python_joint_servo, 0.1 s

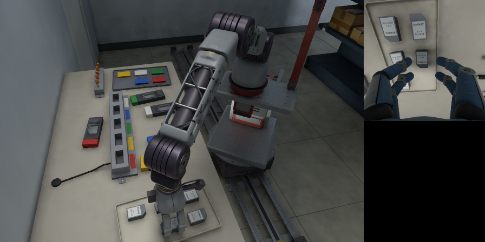R joints 2 58 58 0 64 -43, 1025 -33 78, 0 0 -100, 76 65 0, 49, tips 18 -33 147, 18 32 147, -18 32 147, -18 -32 147. Torso joints 389. Base. Camera 1335 142 744, -68 -31 -66, -42 91 0
arm.servo_j([0.044, 1.011, 1.019, -0.004, 1.110, -0.754])
arm.gripper.move(0.049)
arm.move_thumb(0.018, -0.033, 0.147)
arm.move_index(0.018, 0.032, 0.147)
arm.move_middle(-0.018, 0.032, 0.147)
arm.move_ring(-0.018, -0.032, 0.147)
torso.move(0.389)
base.move(0.000, 0.000, 0.000)

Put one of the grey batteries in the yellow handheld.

arm.servo_j([0.043, 1.014, 1.027, -0.004, 1.099, -0.754])
